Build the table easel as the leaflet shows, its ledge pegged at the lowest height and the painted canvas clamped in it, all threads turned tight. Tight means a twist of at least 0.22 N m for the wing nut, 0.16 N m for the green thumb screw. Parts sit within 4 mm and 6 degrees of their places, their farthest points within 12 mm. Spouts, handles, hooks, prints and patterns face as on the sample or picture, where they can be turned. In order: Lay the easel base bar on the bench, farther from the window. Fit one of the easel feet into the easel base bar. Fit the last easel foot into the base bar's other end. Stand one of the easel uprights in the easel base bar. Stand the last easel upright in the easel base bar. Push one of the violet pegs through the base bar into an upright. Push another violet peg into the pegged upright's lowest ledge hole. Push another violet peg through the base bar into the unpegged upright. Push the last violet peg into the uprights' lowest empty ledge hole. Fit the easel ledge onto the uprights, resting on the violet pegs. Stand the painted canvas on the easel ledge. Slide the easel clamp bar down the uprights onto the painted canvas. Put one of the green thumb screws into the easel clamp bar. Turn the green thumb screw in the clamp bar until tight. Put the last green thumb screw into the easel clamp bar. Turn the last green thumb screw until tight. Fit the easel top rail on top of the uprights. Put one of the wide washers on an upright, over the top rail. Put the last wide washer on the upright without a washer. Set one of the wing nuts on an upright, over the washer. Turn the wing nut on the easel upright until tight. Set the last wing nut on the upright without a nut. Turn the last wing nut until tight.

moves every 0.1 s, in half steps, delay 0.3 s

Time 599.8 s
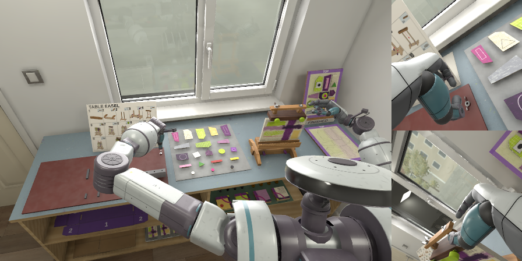C541 R660688514400504503503495600023t521528653i522589654m509554592e725732381 L444759509500600492522492403013t524465633i526418636m509446593e424666381

L499496496502540494500
L499496496501540496500
L501498496501540496500
L501498496501540496500
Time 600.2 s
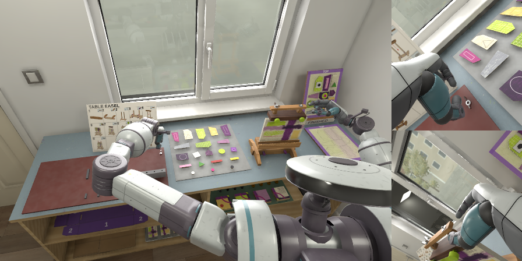C541 R660688515400504503503495600023t521528653i522589654m509554592e725732381 L444758508500600492493492401013t524465633i526418636m509446593e423667379

L501500496501540496500
L501500496501540496500
L501502496501540496500e508514517
L499502496501540496500
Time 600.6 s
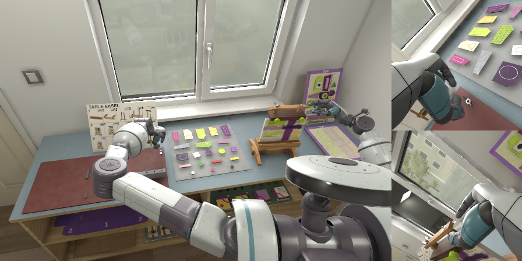C541 R660688514400504503503495600023t521528653i522589654m509554592e725732381 L444757508500600493465494407013t524465633i526418636m509446593e423671379

L501500496502540499500
L501502496502540499500
L501504498502540499500
L501504498501540498500
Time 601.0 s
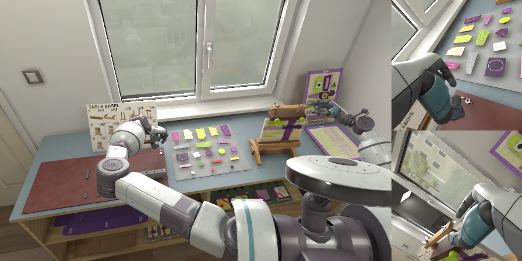C541 R660688514400504503503495600023t521528653i522589654m509554592e725732381 L445757507501600494440496420013t524465633i526418636m509446593e424674382

L501504498501540498500e521508530
L501504498502540499500
L501504498502540499500
L501506498502540499500
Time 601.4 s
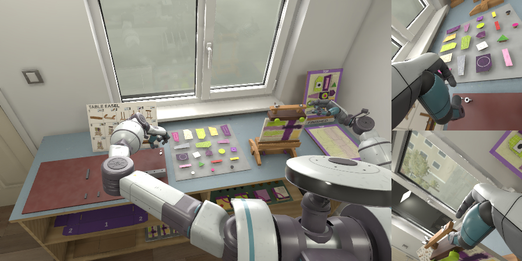C541 R660688514400504503503495600023t521528653i522589654m509554592e725732381 L445758506500600496419498441013t524465633i526418636m509446593e427678386

L501508498502538501500
L500508500502538501500
L500516500502538501500e533508546
L502526501502534501500
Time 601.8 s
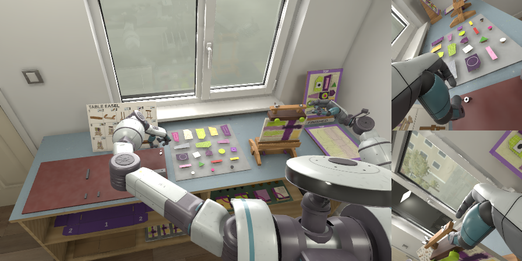C541 R660688514400504503503495600023t521528653i522589654m509554592e725732381 L445759506500600500405500469013t524465633i526418636m509446593e432681395

L501536502500522500500
L500542500499510502500
L498530499
hold
